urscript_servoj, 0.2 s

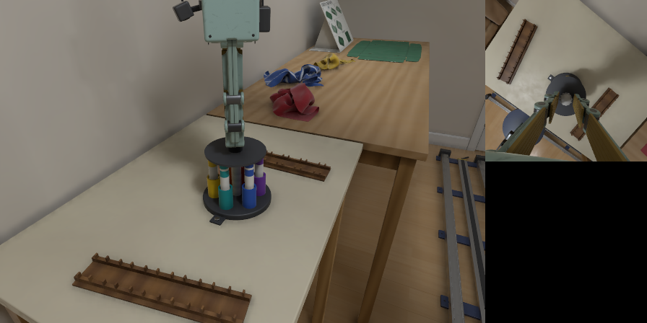R joints 4 37 108 0 34 -33, 761 -46 161, 0 0 -100, 49 -87 0, 39. Torso joints 147. Camera 497 432 407, 40 -77 -50, -89 -45 -2
servoj([0.0634, 0.6541, 1.8927, 0.0044, 0.5933, -0.5828])
rq_move(198)
set_torso([0.147])

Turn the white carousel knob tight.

servoj([0.0636, 0.6544, 1.8919, 0.0047, 0.5947, -0.9495])
